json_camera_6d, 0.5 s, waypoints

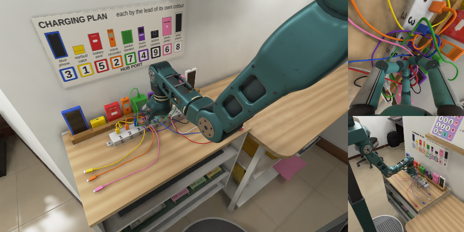R -91 -8 798, -34 31 89, -45 -88 13, 4, tips 0 -2 146, 12 7 151, -13 8 151. Base. Camera 592, 1 -74 -67
{"arm": {"position": [-0.091, -0.008, 0.798], "rotation": [-0.824, 0.354, -0.443, -0.450, -0.883, 0.131], "gripper": 0.004, "thumb": [0.000, -0.002, 0.146], "index": [0.012, 0.007, 0.151], "middle": [-0.013, 0.008, 0.151]}, "base": [0.000, 0.000, 0.000]}

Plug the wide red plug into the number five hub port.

{"arm": {"position": [-0.091, -0.002, 0.804], "rotation": [-0.824, 0.354, -0.442, -0.451, -0.883, 0.132], "gripper": 0.018, "thumb": [0.000, 0.010, 0.138], "index": [-0.019, -0.011, 0.127], "middle": [0.018, -0.010, 0.128]}, "base": [0.000, 0.000, 0.000]}
